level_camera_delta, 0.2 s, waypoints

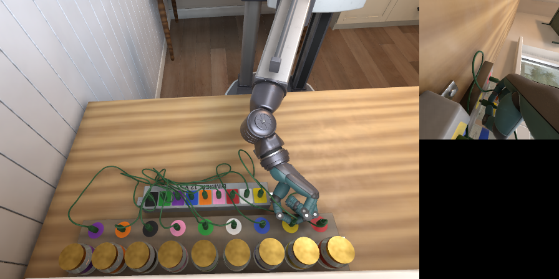R 154 533 125, -22 46 -86, 97 0 -25, 0, tips 15 37 105, 19 57 104, 7 33 70, -8 28 64, -17 31 56. Base. Camera 582, -4 83 56, 100 5 0

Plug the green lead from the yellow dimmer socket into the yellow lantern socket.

R500503500500500500500t505521485i505481485m500500500r500500498l500500501
